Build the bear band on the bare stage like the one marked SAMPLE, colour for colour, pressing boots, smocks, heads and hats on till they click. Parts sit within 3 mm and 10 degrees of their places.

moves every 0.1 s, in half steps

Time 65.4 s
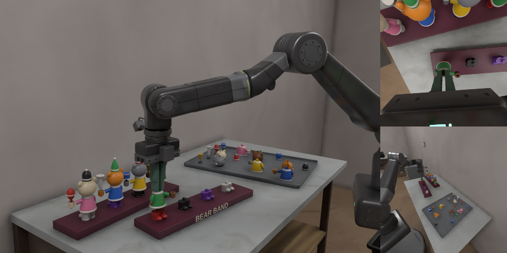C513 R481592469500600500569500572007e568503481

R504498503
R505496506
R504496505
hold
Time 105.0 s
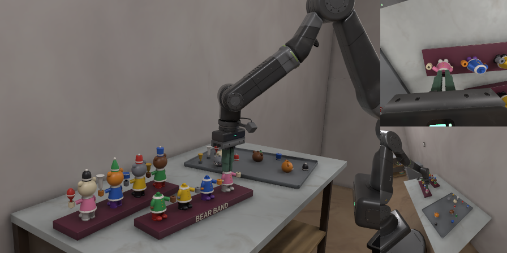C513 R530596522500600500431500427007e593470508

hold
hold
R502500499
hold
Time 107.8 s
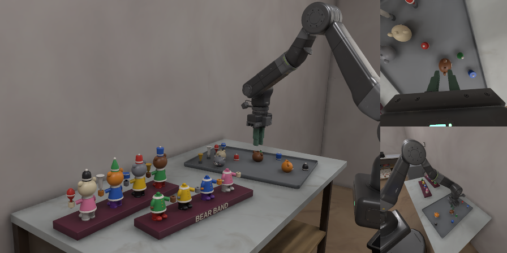C513 R571599617500600500576500565020e606476559

R506512508500518500500
hold
hold
hold
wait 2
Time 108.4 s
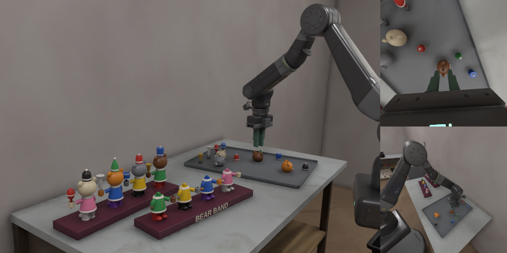C513 R572600618500600499579500562020e606477561

R500498496
R499498494
hold
hold
hold
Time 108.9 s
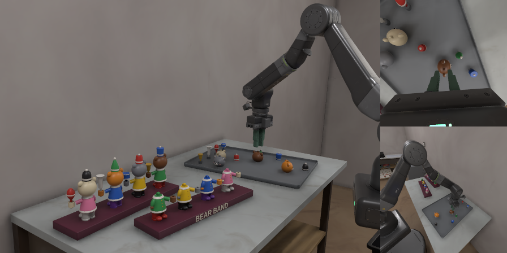C513 R571600617500600500579500562020e606477560

R502508499
R502516499
R502522499
R501522497
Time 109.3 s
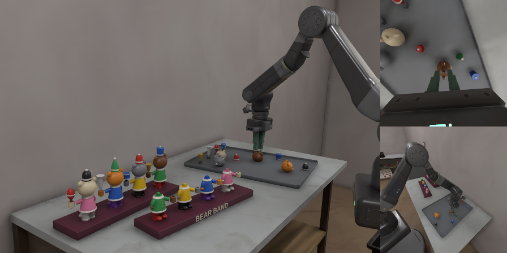C513 R572604617500600499579500562020e604479562

R501516497
R501508497
hold
hold
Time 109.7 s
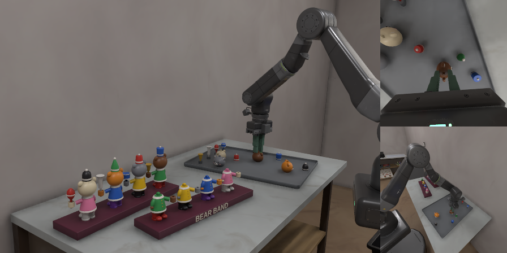C513 R571606617500600500579500562020e603480563

R502498499502500499480
hold
hold
hold
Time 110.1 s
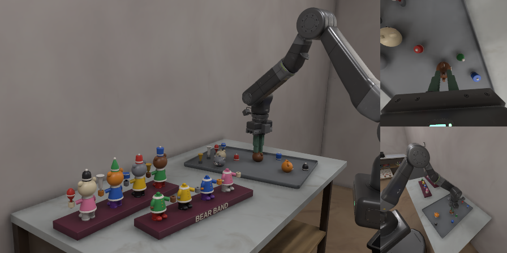C513 R572606617500600500579500562007e603480563

hold
hold
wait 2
R497480490500504500500
R491462480500506500500
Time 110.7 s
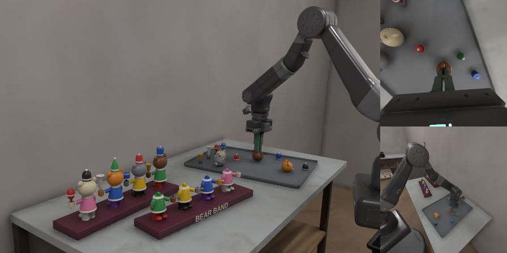C513 R571604616500600500580500560005e604479562

R474456455501510502500
R458460427500516500500
R450468413500520500500
R446478411498520501500
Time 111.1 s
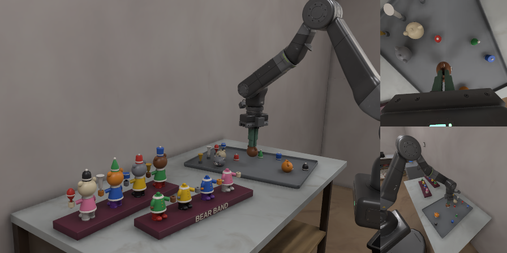C513 R561596600500600500587500550005e604473551

R446482410498522501500
R448480410500524500500
R448480410500524500500
R447480412498524501500
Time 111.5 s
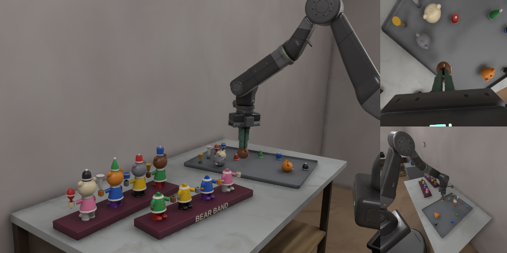C513 R549592581500600500594499533005e601470539

R447482412498524501500
R446482411500524500500
R448482410501526502500
R449482411499526503500
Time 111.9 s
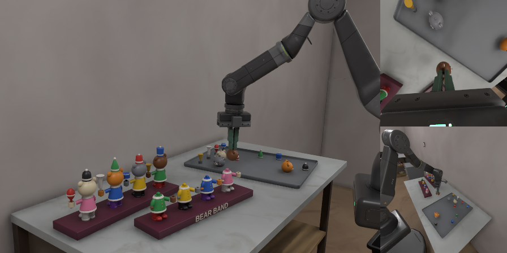C513 R537589561500600501599500514005e598469528

R449480411498526501500
R447480412500528500500
R447482412500528500500
R447482412498526501500
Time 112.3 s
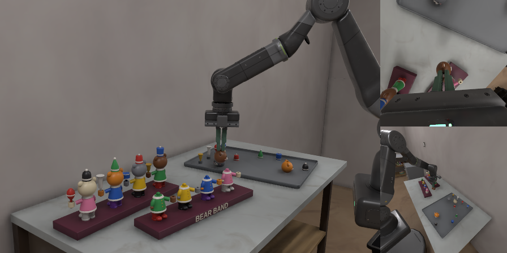C513 R525585541500600500600500493005e595469518

R449482411498526501500
R449482411500528500500
R447482412500528500500
R448482414498526501500
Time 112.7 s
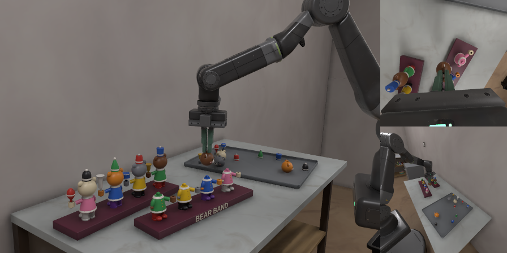C513 R513581521501600500596499473005e590472508

R450482413499526503500
R450480413501526502500
R447480412500524500500
R447482412498524501500
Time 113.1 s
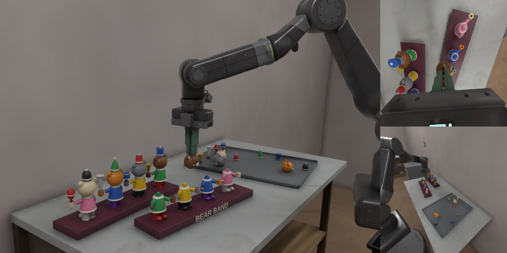C513 R500577502500600501589500454005e585478499

R450482413498524501500
R450482413498522501500
R448488414500520500500
R448496414500520500500
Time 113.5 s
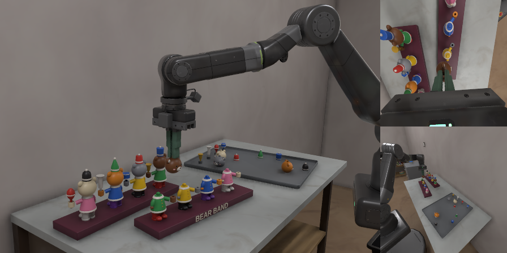C513 R488574482501600500580500440005e578487490

R454512422499518503500
R463526436499516503500
R477532462498512501500
R493530486500506500500
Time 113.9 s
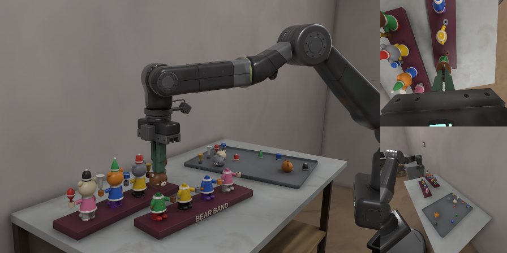C513 R481580470500600500573500432005e571499482

R501516497
hold
hold
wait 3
R504498505
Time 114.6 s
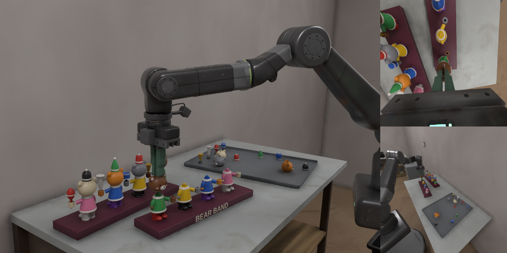C513 R481582470500600500573500432005e570500481

hold
R504496503498502501500
hold
R503498501500500500500
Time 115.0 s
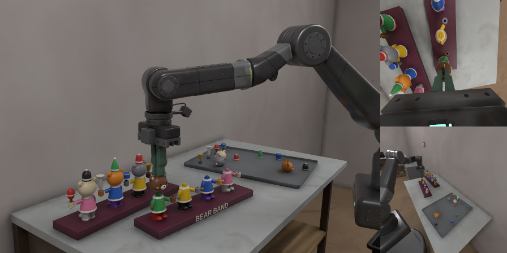C513 R481582470500600500572500431005e570499482

hold
R503502501
R503504501
R503508501
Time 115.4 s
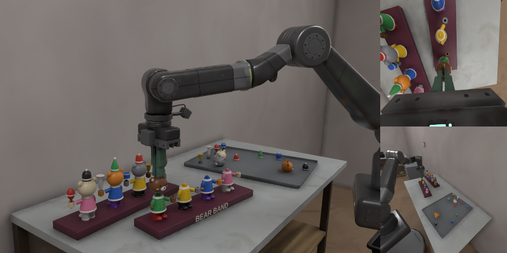C513 R481583470500600500572500431005e570500482

R503510501
R503510501
R502508499
hold
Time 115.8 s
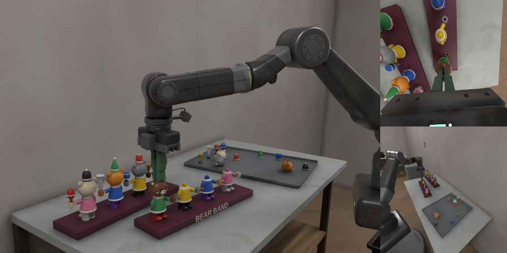C513 R481585470500600500572500431005e570500481

hold
R503508501
R503514501
R503518501
R503520501
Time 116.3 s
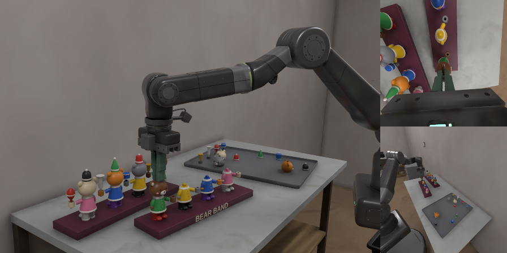C513 R481585470500600500572500431005e569501481

R503522501
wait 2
R503510501
R503500501
R503496501
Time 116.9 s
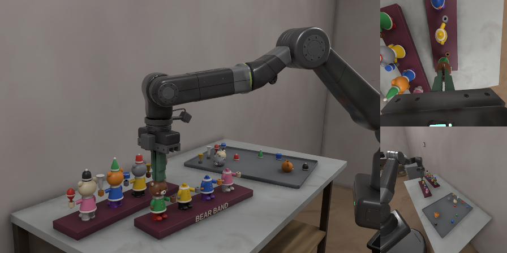C513 R481585470500600500572500431005e570501481

R503494501
hold
hold
R503494501500500500515
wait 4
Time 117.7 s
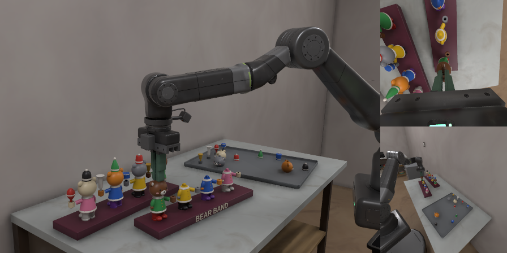C513 R481585470500600500572500431005e570500481

hold
hold
hold
hold
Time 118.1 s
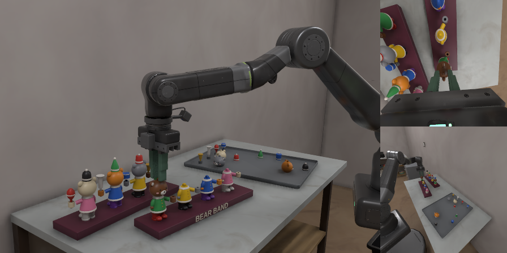C513 R481585470500600500572500431020e570500482

hold
hold
R505480506501496502500
R510464515501490502500
R521466548500482500500
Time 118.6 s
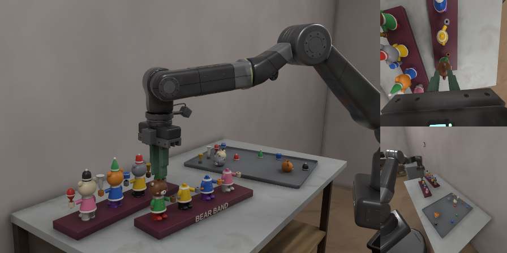C513 R482581471499600500575501434020e571498482

R531484578499472498500
R536498594500468500500
R539508595500468500500
R540512596500466500500
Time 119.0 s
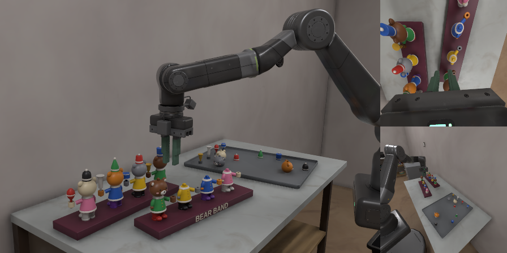C513 R489580490500600500588500453020e576488492

R539512596500466500500
R539512595500468500500
R539514595500468500500
R539512595502468499500
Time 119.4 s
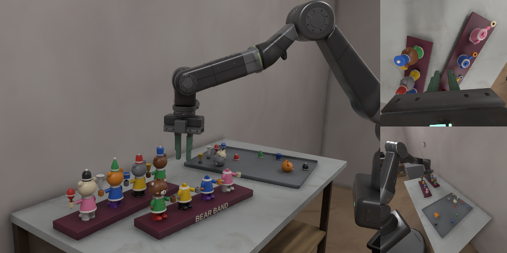C513 R497584512500600500597500477020e579482503

R539512595502468499500
R539512595500466500500
R539514596500466500500
R537514595500468500500
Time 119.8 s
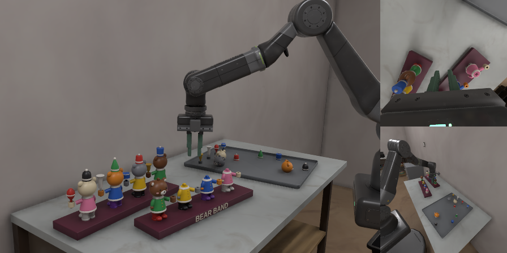C513 R505587533500600500600500502020e582480513

R537512595500468500500
R539512595500466500500
R540512594502466499500
R536512594503468501500
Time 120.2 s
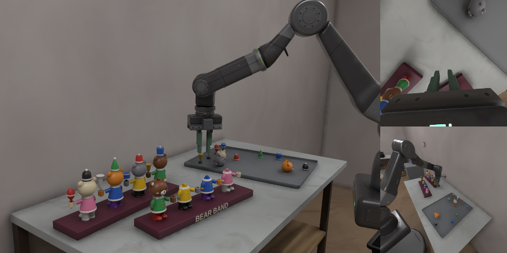C513 R513590554500600500596500528020e584479524

R536514594500468500500
R539514595500466500500
R539512595502466499500
R538512593502468499500
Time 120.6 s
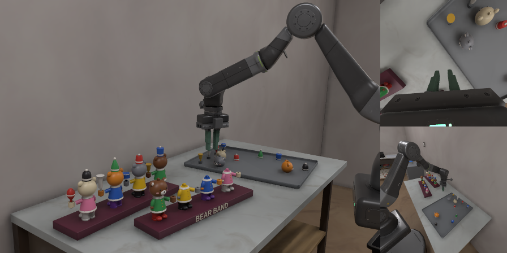C513 R521593575500600500586500551020e585481535

R537516591500468500500
R534518586500470500500
R529518575501472502500
R522520550503480501500
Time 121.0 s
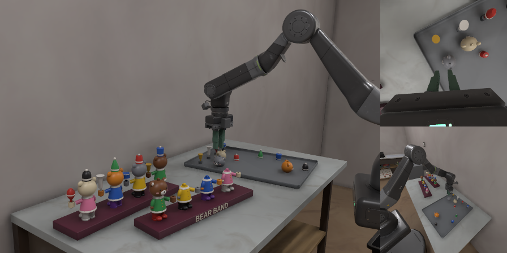C513 R529597594500600499572501570020e586484546

R513520527502488499500
R504512509
R501504502500498500500
hold
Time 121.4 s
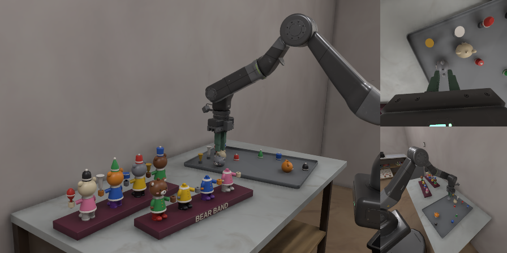C513 R530601598500600500568500574020e586486549

hold
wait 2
R500498496
hold
hold
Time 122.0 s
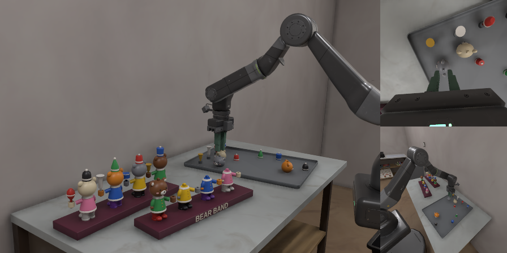C513 R530600598500600500568500574020e586486549

hold
R501508497
R501518497
R502522499
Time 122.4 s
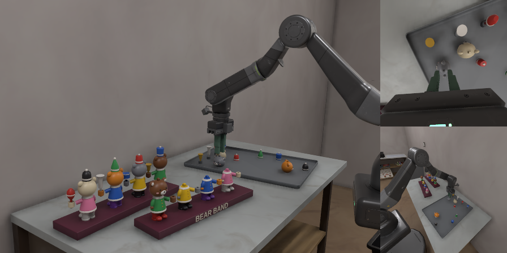C513 R530603597500600500568500574020e585487549

R502520499
R502516499
R501510497
hold
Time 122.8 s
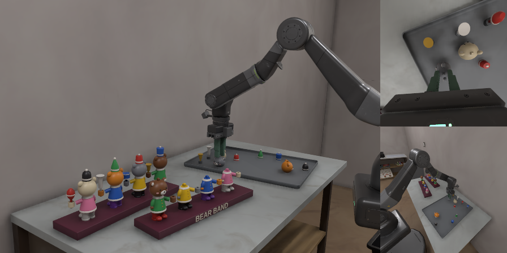C513 R530607597500600500568500574020e584489550

hold
R502498499500500500480
hold
hold
hold
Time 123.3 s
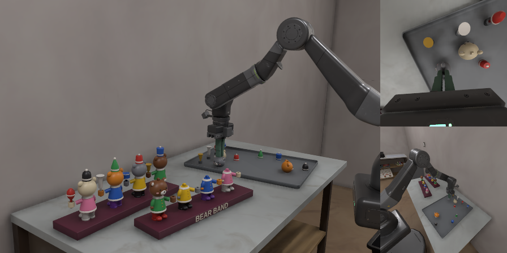C513 R530607597500600500568500574005e583489550

hold
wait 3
R499480494500494500500
R497462484500488500500
R490456456501480502500
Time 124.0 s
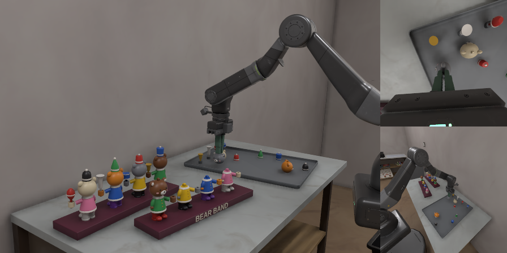C513 R529601595500600500563500578005e585487548

R482460431500470500500
R477466416500466500500
R475474410500466500500
R474478408500466500500
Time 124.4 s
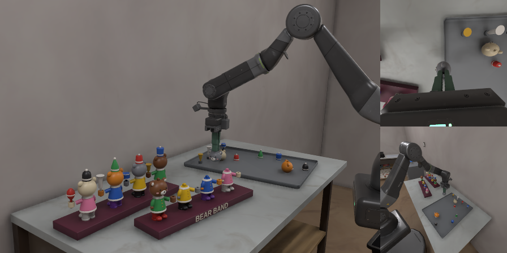C513 R524595576500600500541500591005e586481537

R474478408500464500500
R477478409500464500500
R477478409500466500500
R475478410498466501500
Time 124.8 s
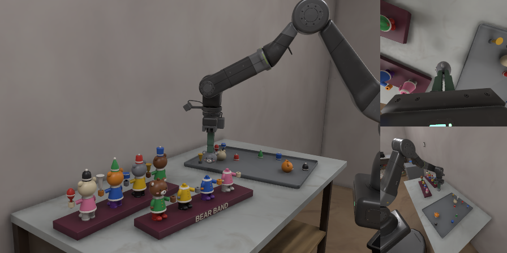C513 R518590556500600501515499599005e586477526

R475478410498466501500
R475478410500466500500
R475478410500464500500
R477480409500464500500
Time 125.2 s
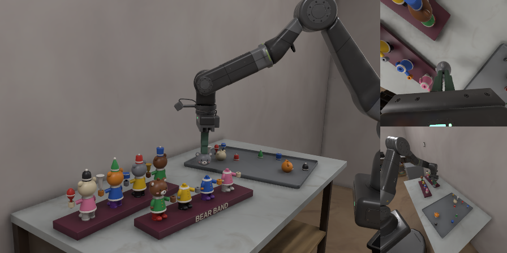C513 R512586536500600501487499599005e586476515

R477480411500466500500
R476478412498466501500
R476478412497466499500
R475480410500466500500
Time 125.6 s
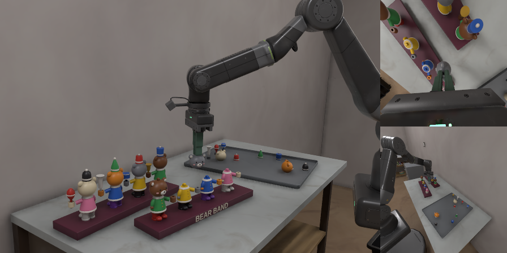C513 R506581516500600500461500592005e586476506

R475480410500466500500
R477480411500464500500
R476484412498466501500
R478494417498468501500
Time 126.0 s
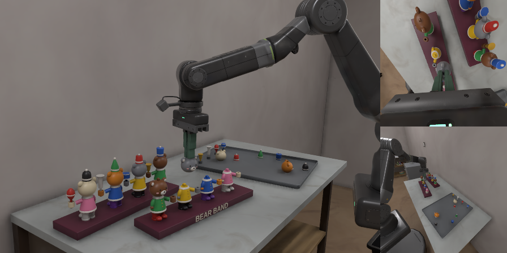C513 R500578495500600500438500579005e584479496

R482506431500472500500
R488516457500480500500
R495520480498486501500
R500512496
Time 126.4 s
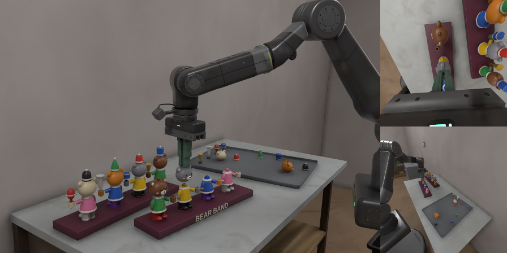C513 R497582487500600500428500569005e581483491

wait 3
R503498501
hold
R504498503
hold
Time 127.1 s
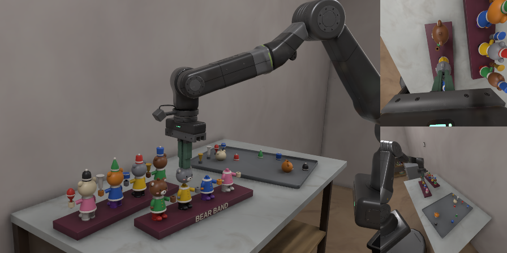C513 R498582487500600500428500569005e581483491

hold
hold
R504502503
R505504502
R504508503
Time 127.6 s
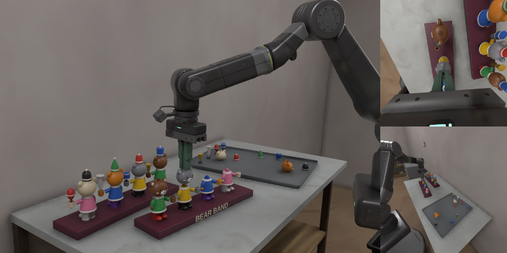C513 R498583487500600500428500569005e581483491

R503510501
R503510501
R503508501
hold
